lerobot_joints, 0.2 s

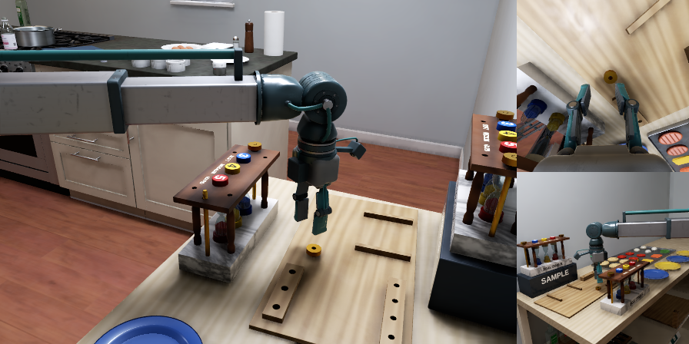R joints -31 90 180 180 0 -90 -26, 749 425 77, 0 0 -100, 84 -54 -1, 40. Torso joints 692. Base. Camera 936 -220 488, -37 82 -43, 91 42 1
{"j1.pos": -31.2, "j2.pos": 90.1, "j3.pos": 179.5, "j4.pos": 179.5, "j5.pos": 0.3, "j6.pos": -90.3, "j7.pos": -25.9, "grip.pos": 42, "t1.pos": 692.5, "forward.pos": 0.0, "left.pos": 0.0, "turn_left.pos": 0.0}

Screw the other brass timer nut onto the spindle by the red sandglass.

{"j1.pos": -30.4, "j2.pos": 87.9, "j3.pos": 182.2, "j4.pos": 182.2, "j5.pos": 0.2, "j6.pos": -87.6, "j7.pos": -41.3, "grip.pos": 42, "t1.pos": 692.5, "forward.pos": 0.0, "left.pos": 0.0, "turn_left.pos": 0.0}
